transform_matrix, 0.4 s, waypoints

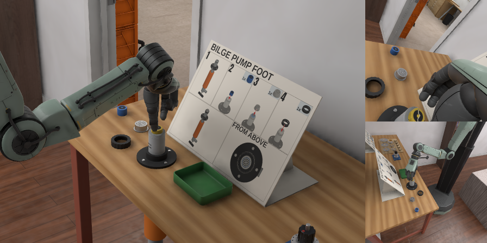R 557 -226 123, 4 1 -100, 98 17 4, 38, tips 20 28 149, 31 85 150, 8 85 150, -13 48 80. Base. Camera -750 -735 918, 82 28 -50, 33 -94 3
matrix: -0.170 0.985 0.040 0.557 0.985 0.170 0.007 -0.226 0.000 0.040 -0.999 0.123; gripper: 0.038; thumb: 0.020 0.028 0.149; index: 0.031 0.085 0.150; middle: 0.008 0.085 0.150; ring: -0.013 0.048 0.080
base: 0.000 0.000 0.000

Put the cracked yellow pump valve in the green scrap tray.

matrix: -0.169 0.985 0.040 0.558 0.986 0.169 0.007 -0.227 0.000 0.040 -0.999 0.117; gripper: 0.039; thumb: 0.020 0.027 0.149
